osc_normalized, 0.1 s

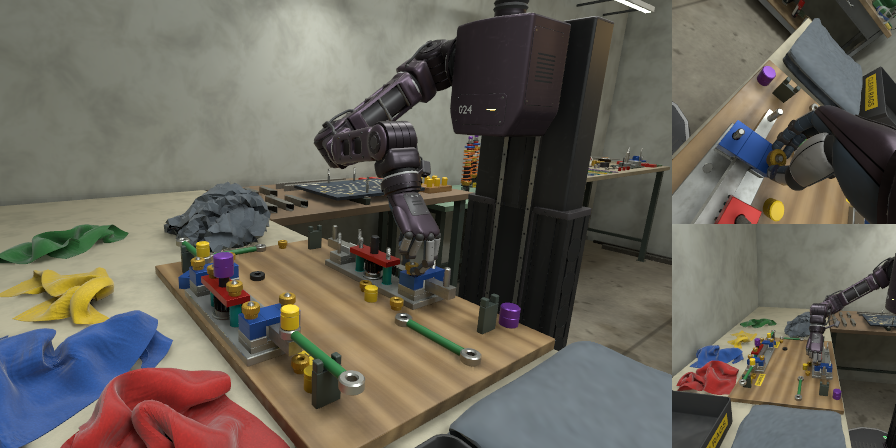R 392 100 89, -1 -21 -98, 8 97 -21, 15, tips 12 25 105, 21 52 105, 5 52 104, -8 35 47, -18 35 43. Base. Camera 879 545 319, -58 -78 -25, -81 59 3

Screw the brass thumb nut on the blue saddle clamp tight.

[0.000, 0.000, 0.000, 0.000, 0.000, 0.000, 0.66, -0.019, -0.105, 0.031, 0.010, 0.051, 0.017, 0.001, 0.034, 0.012, 0.002, 0.001, -0.006, 0.000, 0.000, 0.000, 0.000, 0.000, 0.000]
